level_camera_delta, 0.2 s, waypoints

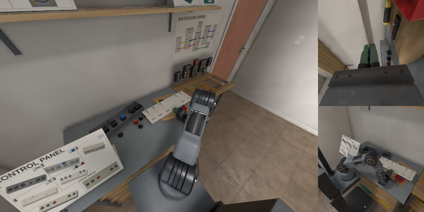R 131 647 604, -60 0 80, 1 100 1, 3. Base. Camera 750, 0 71 71, 100 0 0

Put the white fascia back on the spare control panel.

R445499506500505500497 B500500500
